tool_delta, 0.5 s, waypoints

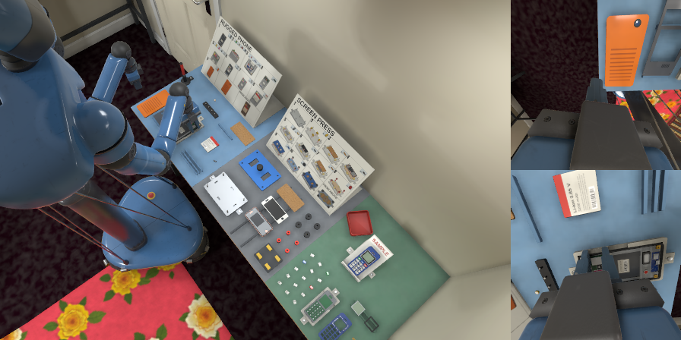R -276 1378 814, 13 98 -16, -79 0 -62, 23. L -536 1315 997, 0 100 0, 43 0 -90, 0. Base. Camera 1407, 0 92 40, 100 0 0

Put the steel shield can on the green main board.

R499500501500500500504 L500500500 B500500500
